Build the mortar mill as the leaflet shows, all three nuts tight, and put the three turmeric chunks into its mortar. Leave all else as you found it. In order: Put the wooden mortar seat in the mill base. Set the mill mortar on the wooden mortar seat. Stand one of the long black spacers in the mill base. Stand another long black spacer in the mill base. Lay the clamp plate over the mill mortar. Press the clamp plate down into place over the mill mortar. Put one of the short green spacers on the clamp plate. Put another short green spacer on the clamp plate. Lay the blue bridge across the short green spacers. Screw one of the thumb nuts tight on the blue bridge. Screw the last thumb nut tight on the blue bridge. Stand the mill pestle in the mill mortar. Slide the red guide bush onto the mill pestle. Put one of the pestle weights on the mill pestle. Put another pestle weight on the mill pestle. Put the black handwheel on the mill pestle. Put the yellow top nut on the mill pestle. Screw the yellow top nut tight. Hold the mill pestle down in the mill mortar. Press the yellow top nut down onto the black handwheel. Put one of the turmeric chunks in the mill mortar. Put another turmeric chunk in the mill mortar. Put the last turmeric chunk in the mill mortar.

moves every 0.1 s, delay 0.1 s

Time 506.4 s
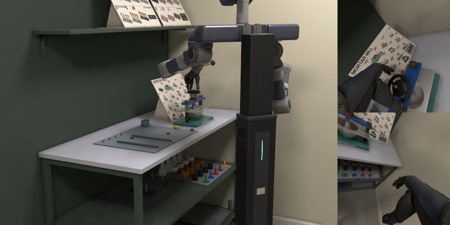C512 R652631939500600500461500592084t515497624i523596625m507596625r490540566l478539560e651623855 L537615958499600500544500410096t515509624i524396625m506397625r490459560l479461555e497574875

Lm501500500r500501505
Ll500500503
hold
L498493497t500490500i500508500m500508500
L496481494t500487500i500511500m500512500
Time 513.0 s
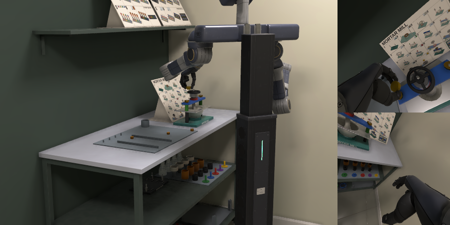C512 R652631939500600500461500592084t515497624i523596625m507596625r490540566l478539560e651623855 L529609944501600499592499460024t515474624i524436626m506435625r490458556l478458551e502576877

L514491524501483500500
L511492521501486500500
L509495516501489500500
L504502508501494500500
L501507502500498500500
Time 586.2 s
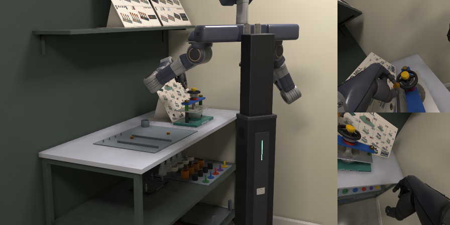C512 R617616951499600500461500592028t515517625i515576626m506544574r490540566l478539560e670612882 L523609954536592518476528407004t514466624i516440625m506455562r490457556l478458551e481588847

L499539512502502496500
L504546504e516517502
L509543502t503486496e514514503
L513537504e515511506
L513529504
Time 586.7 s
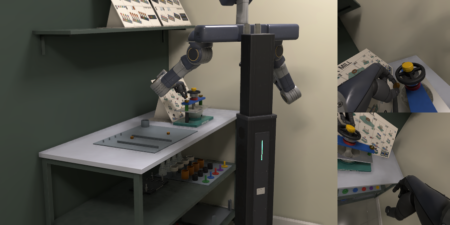C512 R617616951499600500461500592028t515517625i515576626m506544574r490540566l478539560e670612882 L524629962544588519475532409004t515466624i516440625m506455562r490457556l478458551e490596852

L511522504
L508516502
L506511501
L503506500
hold
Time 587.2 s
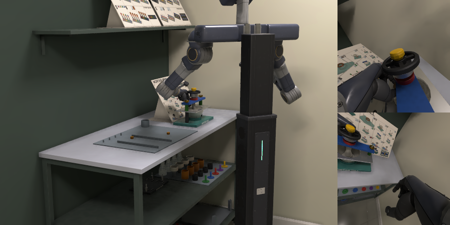C512 R617616951499600500461500592028t515517625i515576626m506544574r490540566l478539560e670612882 L530641964543588519475532409004t515466624i516440625m506455562r490457556l478458551e496599854

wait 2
Lt501493498i501507498
L500500499t499500500i500501500
Lt500502500i500498500
Lt500503500i500497500
Lt501503500i500496500
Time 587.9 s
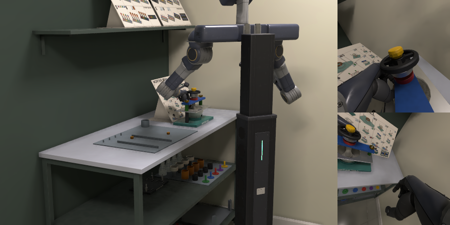C512 R617616951499600500461500592028t515517625i515576626m506544574r490540566l478539560e670612882 L530642965543588519475532409007t515468625i515438625m506455562r490457556l478458551e496599855

L500497498t500508500i499492500m500500502r500501502l500501501
L495489496t500514500i499486500m500503504r500503503l500500503
L490478494i500489500m500500506r500502506l500501503
L485466492m500500506r500501504l501502506
L483458491m500500506r500500503e480484495
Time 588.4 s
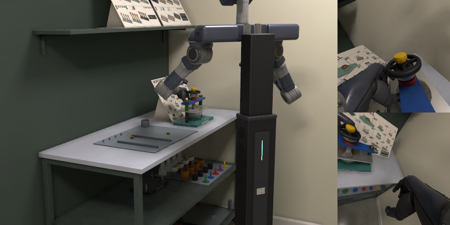C512 R617616951499600500461500592028t515517625i515576626m506544574r490540566l478539560e670612882 L527635963543588519475532409027t515482625i515424625m506456567r490460560l478459554e494598853

L487452493m500500505r500500502l500500503
L492452493499499501500m500500504r500500502l500500502
L493463483497495503500r500500502
L492479471496490505500r500500502
L491498463495487506500r500500502e483498468
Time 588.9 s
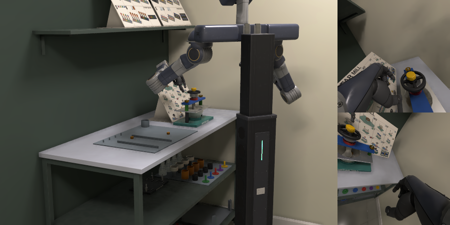C512 R617616951499600500461500592028t515517625i515576626m506544574r490540566l478539560e670612882 L520613956539590519479529406029t515483625i515424625m506456574r490460564l478460559e484590849

L491513460493485507500r500500502
L490520460493485507500
L490521460493485507500
L491521460493485507500
L491521461493485508500
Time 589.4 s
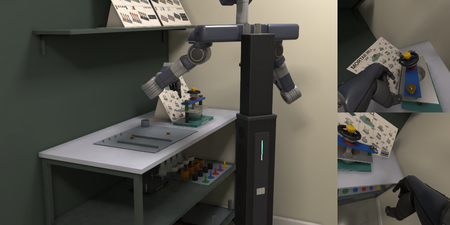C512 R617616951499600500461500592028t515517625i515576626m506544574r490540566l478539560e670612882 L514621935521596517504516401029t515484625i515424625m506456574r490460566l478460559e479594830

L490522461492485508500e508513475
L490522460492485508500e509513476
L490521460493485508500e512514476
L490521460493485508500e514513477
L489522460492485507500e514511478
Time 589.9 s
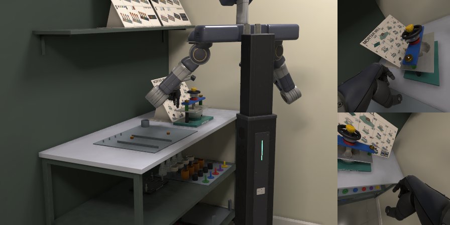C512 R617616951499600500461500592028t515517625i515576626m506544574r490540566l478539560e670612882 L508633913503600508531507405029t515484625i515424625m506456574r490460566l478460559e485602814

L489523460492485507500e513508479
L490523460492485508500e512506480
L490523460492485508500e510503482
L489523461492485508500
L490522462492485508500
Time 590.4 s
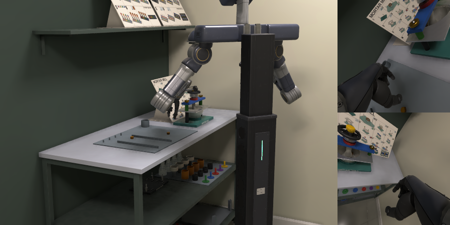C512 R617616951499600500461500592028t515517625i515576626m506544574r490540566l478539560e670612882 L502645891489599494557502418029t515484625i515424625m506456574r490460566l478460559e492606801

L491519467493487506500
L493517473494490505500
L496515483496494503500
L498512493
L499507498
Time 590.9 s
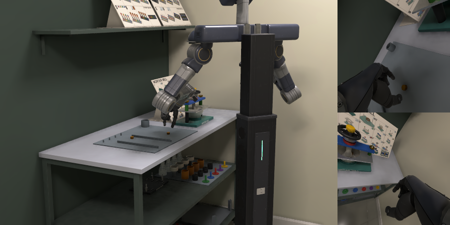C512 R617616951499600500461500592028t515517625i515576626m506544574r490540566l478539560e670612882 L498654877482597483571501430029t515484625i515424625m506456574r490460566l478460559e494606794

L500503499
hold
L501500499
hold
hold
L500505499t500495500i500504500
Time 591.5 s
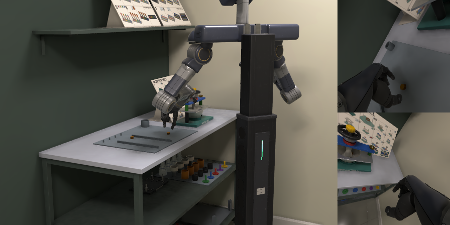C512 R617616951499600500461500592028t515517625i515576626m506544574r490540566l478539560e670612882 L498655877482597482571500430029t515484625i515424625m506456574r490460566l478460559e494606794

L500510499i500505500
L500512499t500494500i500505500
L500512499500500501500t500495500i500505500
L500511499t500495500i500505500
L501509500t500495500i500505500
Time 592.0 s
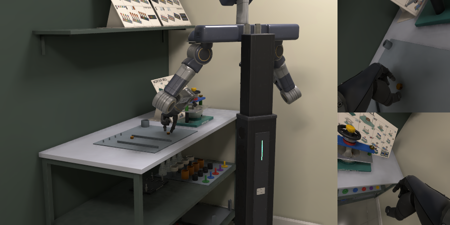C512 R617616951499600500461500592028t515517625i515576626m506544574r490540566l478539560e670612882 L497661877481597482571501430019t515477625i515430626m506456574r490460566l478460559e494606794

L501505500t500495500i500505500
L500503499t500495500i500505500
Lt500495500i500505500
L500500499499500500500t500495500i500505500
Lt500494500i500506500
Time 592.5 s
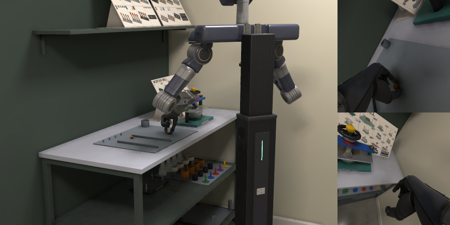C512 R617616951499600500461500592028t515517625i515576626m506544574r490540566l478539560e670612882 L498663877481597482571501430009t515470625i516437626m506456574r490460566l478460559e495606795

Lt500494500i500506500
Lt500497499i500503499
Lt501492498i501506498m500500499r500500499
Lt501487496i502511496m500500497r500500497l501500498
hold
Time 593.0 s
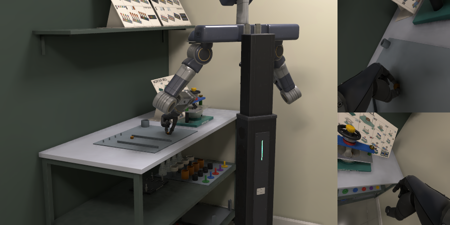C512 R617616951499600500461500592028t515517625i515576626m506544574r490540566l478539560e670612882 L497663877481596481571500430005t515468625i516441626m506456574r490460566l478461559e495607795

Lt501490497i501508497m500500497r500500497l501500497
Lt501493498i501506498m500500497r500500497
L500498500m500500497r500500497l500500498
L502490504501502499500m500500497r500500497l500500498
L504482510503505497500m500500497r500499498l500500498
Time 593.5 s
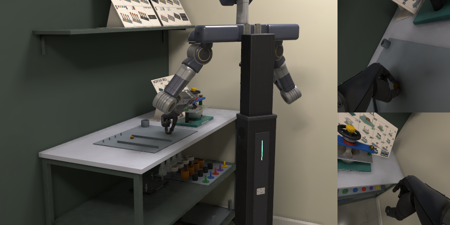C512 R617616951499600500461500592028t515517625i515576626m506544574r490540566l478539560e670612882 L497663877481596481571500430004t515467625i516441625m506456569r490460561l479460555e495607795

L506477522505509495500
L509475532506514493500
L511474537506516492500m500500498r499499499l500499499
L511473538507516492500t501491497i501508497
L511474538508515492500t501490497i501509497m500500498r500499498l500499499
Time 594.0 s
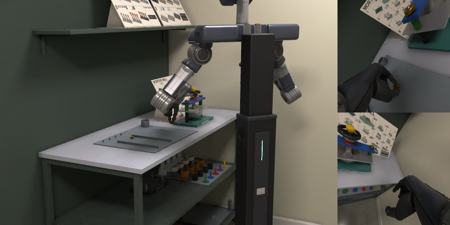C512 R617616951499600500461500592028t515517625i515576626m506544574r490540566l478539560e670612882 L502650893490599494553500415004t515467625i516441625m507456566r490459559l479460553e492606800

L510474537508515492500t502488496i502511496m500499498r500499498l500499498
L510474537507516492500t502487496i502512496
L510474537507516492500t502486495i502514495r500499498e481485525
L509475538508516492500t502486495m500500499r500499499e481482526
L509474538508515492500
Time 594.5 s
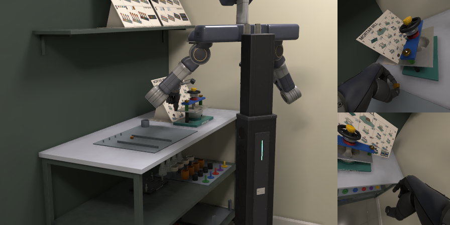C512 R617616951499600500461500592028t515517625i515576626m506544574r490540566l478539560e670612882 L508635916506600508526506404004t515466624i516441625m507455563r490458556l478459551e485602812

L510474537507515492500
L510474538507516492500
L509475538508516492500
L509475538508515492500
L509475538507515491500
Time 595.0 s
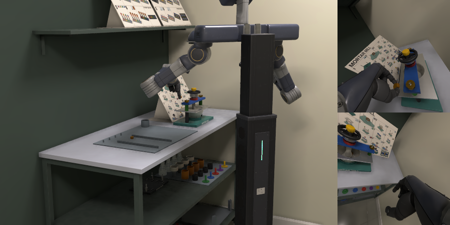C512 R617616951499600500461500592028t515517625i515576626m506544574r490540566l478539560e670612882 L515621938524596516497517402003t515466624i516441625m507455563r490457556l478459551e477592828

L509477538507515491500
L509489536507514492500
L508506532506513494500
L506527519504508496500e518512519
L506542507e516517505
